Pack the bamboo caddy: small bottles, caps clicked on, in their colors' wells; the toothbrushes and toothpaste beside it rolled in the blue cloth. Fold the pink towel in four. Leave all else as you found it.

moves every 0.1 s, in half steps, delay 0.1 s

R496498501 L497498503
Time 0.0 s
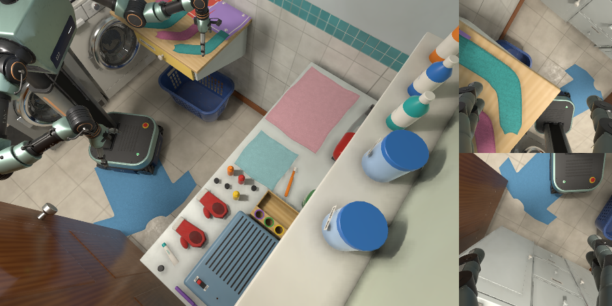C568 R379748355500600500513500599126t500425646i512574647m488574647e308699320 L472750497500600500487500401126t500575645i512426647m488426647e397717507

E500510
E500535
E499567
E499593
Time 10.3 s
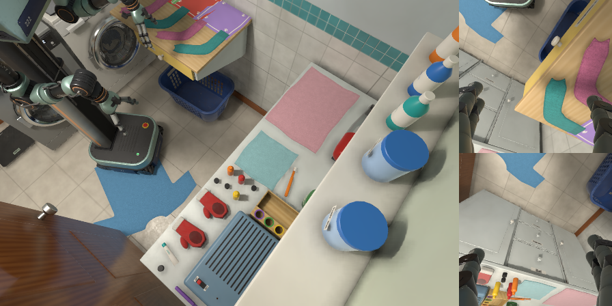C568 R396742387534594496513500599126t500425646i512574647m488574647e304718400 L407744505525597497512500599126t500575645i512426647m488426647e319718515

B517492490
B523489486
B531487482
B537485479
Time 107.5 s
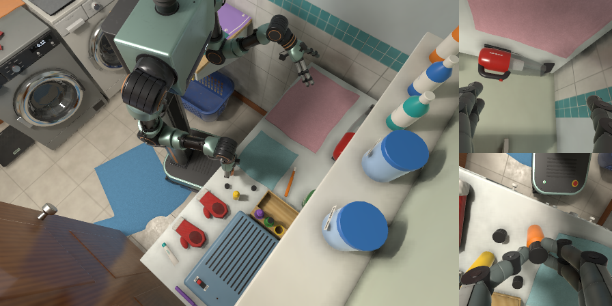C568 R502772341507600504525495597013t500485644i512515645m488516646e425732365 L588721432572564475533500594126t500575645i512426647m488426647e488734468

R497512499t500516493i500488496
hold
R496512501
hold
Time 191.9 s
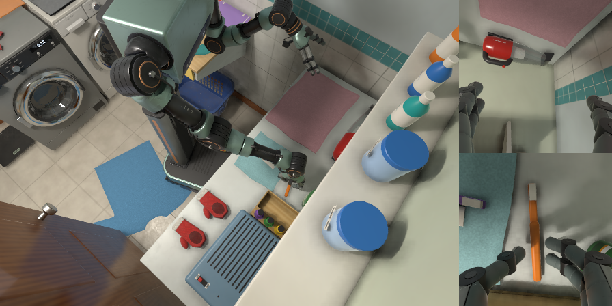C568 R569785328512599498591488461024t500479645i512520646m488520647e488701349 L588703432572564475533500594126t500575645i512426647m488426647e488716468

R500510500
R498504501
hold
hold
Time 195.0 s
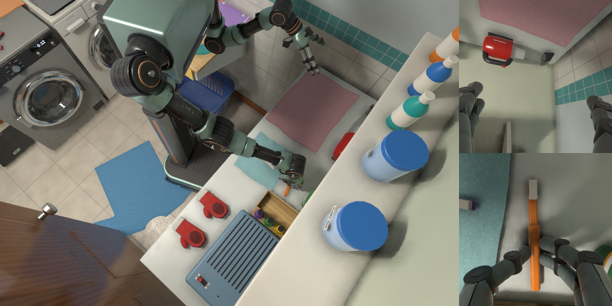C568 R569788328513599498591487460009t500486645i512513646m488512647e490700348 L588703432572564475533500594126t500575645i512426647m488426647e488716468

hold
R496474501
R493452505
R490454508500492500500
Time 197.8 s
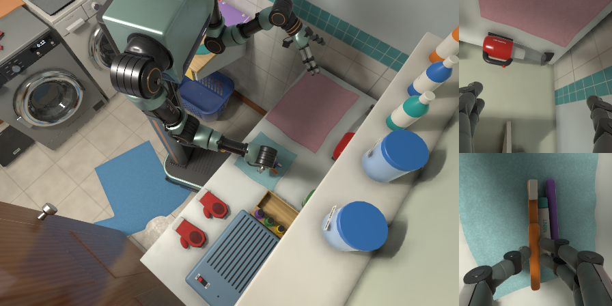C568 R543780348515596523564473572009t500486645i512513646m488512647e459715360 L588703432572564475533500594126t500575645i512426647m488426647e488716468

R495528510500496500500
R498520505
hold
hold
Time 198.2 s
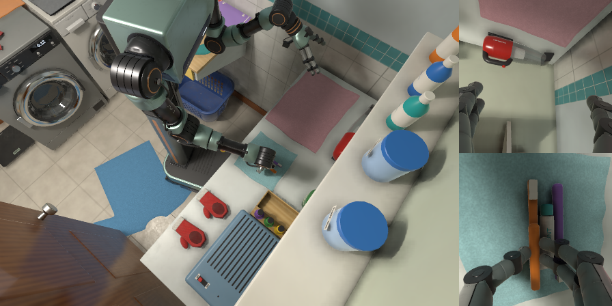C568 R542785350514596523562473574009t500486645i512513646m488512647e459715360 L588703432572564475533500594126t500575645i512426647m488426647e488716468

hold
R496498501
hold
R498500501
R500502500
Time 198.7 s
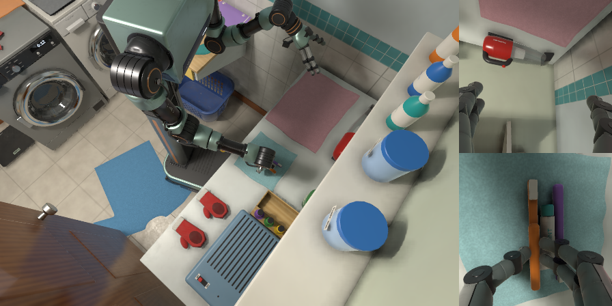C568 R542785350514596523562473574009t500486645i512513646m488512647e459715360 L588703432572564475533500594126t500575645i512426647m488426647e488716468

R500502500
R498502501
R498502501
R498498501
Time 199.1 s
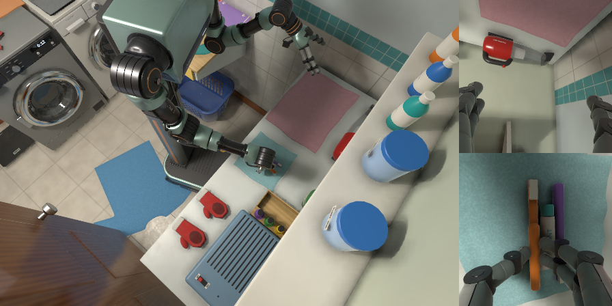C568 R542786350515596523562473573009t500486645i512513646m488512647e459715360 L588703432572564475533500594126t500575645i512426647m488426647e488716468

hold
hold
hold
hold
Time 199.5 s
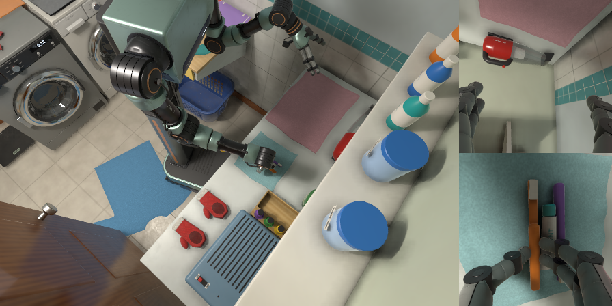C568 R542786350514596523562473573009t500486645i512513646m488512647e459715360 L588703432572564475533500594126t500575645i512426647m488426647e488716468

hold
Rt500510496i500493497m500491496
Rt500505498i500497499m500495498
R498496501t500499500i500501500m500501500
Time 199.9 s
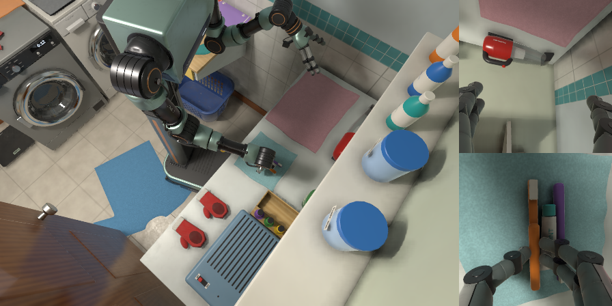C568 R542786350514596523562473573009t500486645i512513646m488512647e459715360 L588703432572564475533500594126t500575645i512426647m488426647e488716468

Rt500498500i500502500m500502500
Rt500497500i500503500m500503500
Rt500497500i500504500m500504500
Ri500503500m500503500
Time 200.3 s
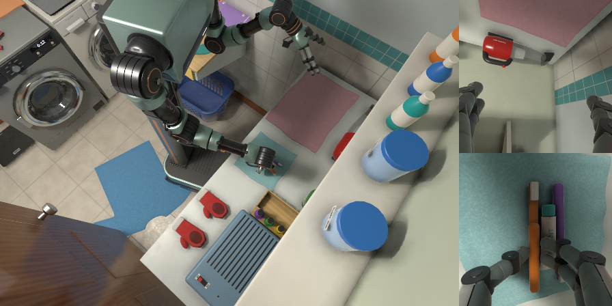C568 R542785350514596523562473573014t500483646i512515647m488514647e459715360 L588703432572564475533500594126t500575645i512426647m488426647e488716468

Rt500499500
hold
R497496499
R495480498496500501500
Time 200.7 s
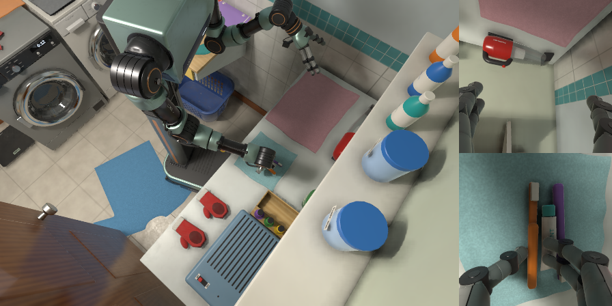C568 R542785350514596523562473573018t500482646i512517647m488516647e459715360 L588703432572564475533500594126t500575645i512426647m488426647e488716468

R489462493492500503500t500499500i500501500m500504500
R485466493491500503500t500498500i500502500
R481482490489500504500m500503499
R479494488489500506500t500496500i500504500m500504499
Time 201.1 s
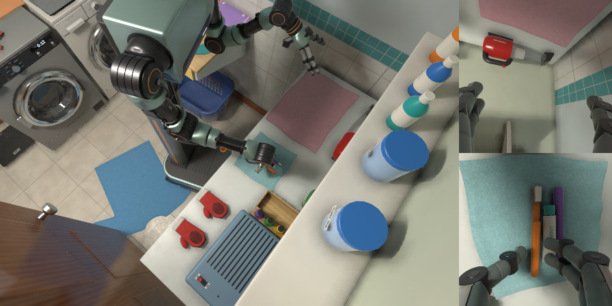C568 R540779348513598518563478575021t500481646i512518647m488519647e457715362 L588703432572564475533500594126t500575645i512426647m488426647e488716468

R480498486490500508500t500498500i500502500m500501500
R479500484488500508500t500495500i500506500m500505500
R478502485488500508500t500498500i500502500m500502500
R479504488489500506500t500494500i500506500m500506500
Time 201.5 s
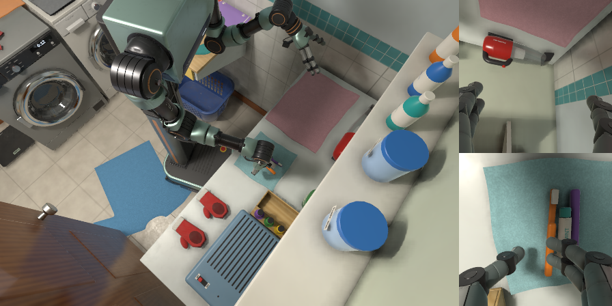C568 R535780345507599510564488576028t500477646i512522647m488522647e456715364 L588703432572564475533500594126t500575645i512426647m488426647e488716468

R481504490491500505500t500498500i500502500m500502500
R484504491493500505500t500495500i500505500m500505500
R487504494495500504500t500497500i500503500m500503500
R492502496497500503500
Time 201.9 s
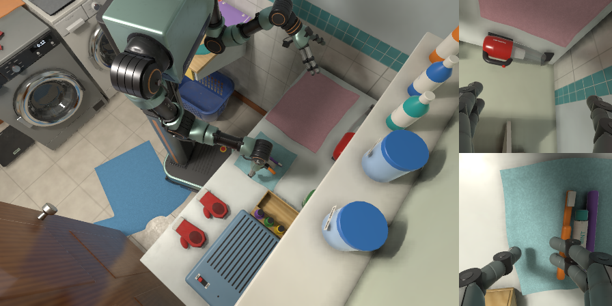C568 R532781342503600504564495577037t500473646i512526647m488526647e455715365 L588703432572564475533500594126t500575645i512426647m488426647e488716468

hold
hold
hold
R499504503
R499510503
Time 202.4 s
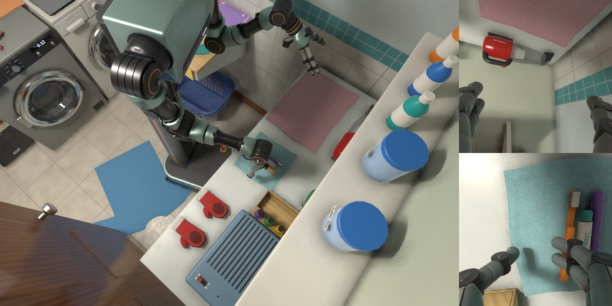C568 R531781342502600503564496577040t500471646i512528647m488528647e455715365 L588703432572564475533500594126t500575645i512426647m488426647e488716468

R498514501501498497500
R498518501
R496516501
R498510501
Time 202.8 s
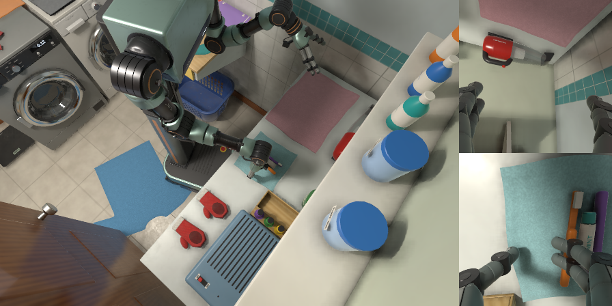C568 R531784342503600504563495577040t500471646i512528647m488528647e455715365 L588703432572564475533500594126t500575645i512426647m488426647e488716468

hold
hold
hold
R497500499
R497504499
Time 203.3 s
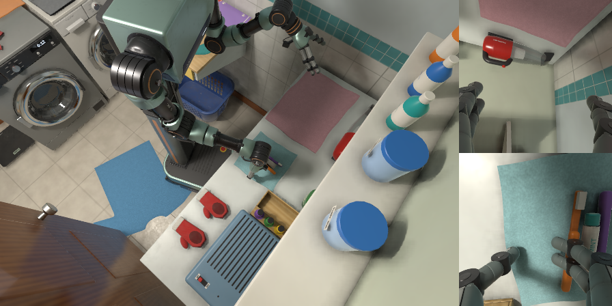C568 R532786342503600504563495577040t500471646i512528647m488528647e455715365 L588703432572564475533500594126t500575645i512426647m488426647e488716468

R499506498
R500508500501502497500
R498510501
R496508499
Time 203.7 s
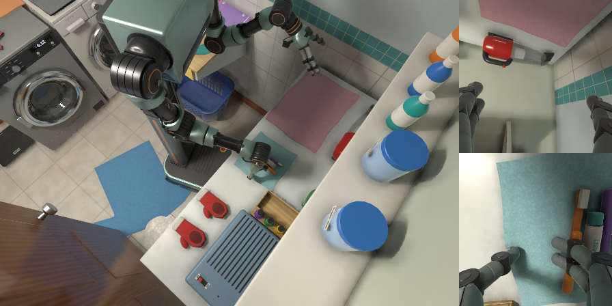C568 R532787342504600504564495577040t500471646i512528647m488528647e455715364 L588703432572564475533500594126t500575645i512426647m488426647e488716468

R498498501
hold
hold
hold
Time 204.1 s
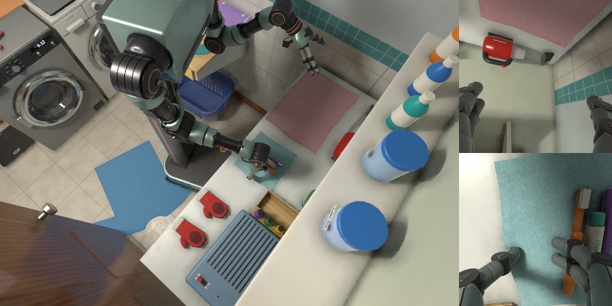C568 R532788342504600504564494577040t500471646i512528647m488528647e455715364 L588703432572564475533500594126t500575645i512426647m488426647e488716468

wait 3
R498500501
R498502501
R498504501
Rt500501500i500499500m500499500
Rt500504499i500497499m500497499
Rt500509498i500493498m500493498
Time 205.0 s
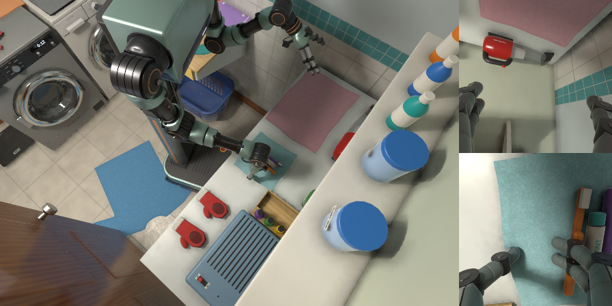C568 R532788342504600504564495577040t500471645i512528647m488528647e455715364 L588703432572564475533500594126t500575645i512426647m488426647e488716468

Rt500514496i500489497m500489497
R498502501
R498502501t500506499i500494500m500494500
R498502501t500500501i500498501m500498501
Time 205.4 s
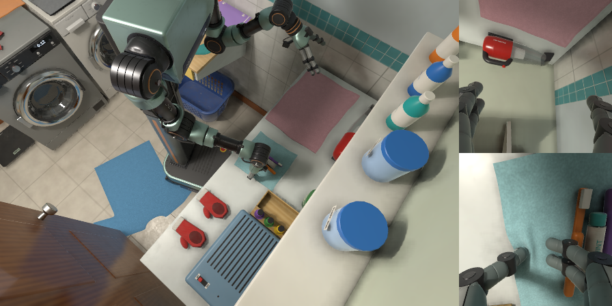C568 R532789342504600504564494577019t500483642i512519644m488519644e455715364 L588704432572564475533500594126t500575645i512426647m488426647e488716468

Rt500498502i500500501m500500501
R497502499t500497502i500501501m500501501
R497504499
Rt500497502
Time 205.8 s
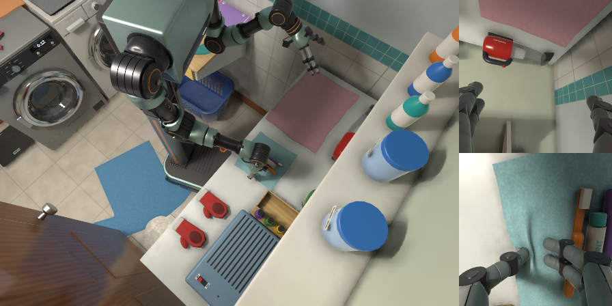C568 R532789342504600504564494577016t500484643i512518645m488518645e455715364 L588703432572564475533500594126t500575645i512426647m488426647e488716468

Rt500496502i500501501
Rm500501501
Rt500495502i500502501m500502501
Rt500493502i500504501m500504501
Rt500492502i500506501m500506501
Rt500491502
Rt500491503i500505501m500505501
Rt500493503i500503501m500503501
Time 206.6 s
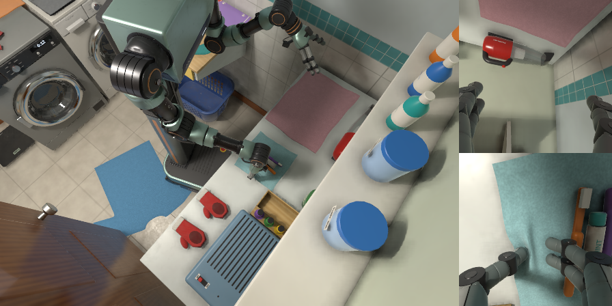C568 R532789342504600504564494577023t500481644i512521646m488521646e455715364 L588703432572564475533500594126t500575645i512426647m488426647e488716468

R496504499t500493503
Rt500494502i500501500
Rt500501500i500497499m500497499
Rt500509497i500491497m500491497
R496504499t500515495i500486496m500486496
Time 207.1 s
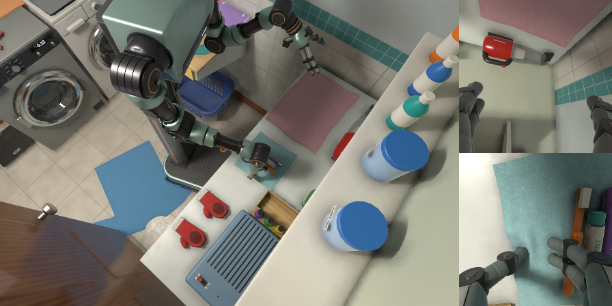C568 R532788342504600504564494577025t500480644i512522646m488522646e455715364 L588703432572564475533500594126t500575645i512426647m488426647e488716468

Rt500515494i500487496m500487496
Rt500515494i500487496m500487496
R496502501t500508498i500491498m500492498
R496502501t500501501i500497500m500497500
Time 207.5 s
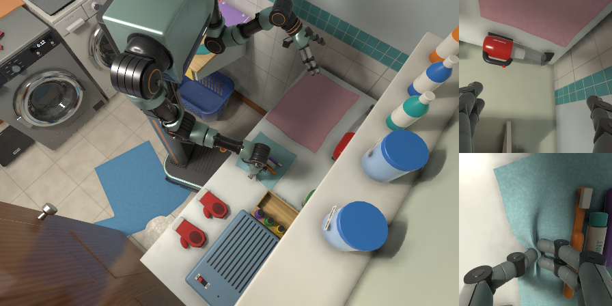C568 R532789342504600504564494577000t500494639i512510643m488509643e455715364 L588703432572564475533500594126t500575645i512426647m488426647e488716468

R498502501t500498502i500499501m500500501
R498504501t500497503i500500501m500501501
Rt500495503i500502501m500502501
Rt500495503i500502502m500503502
Rt500495503i500503502
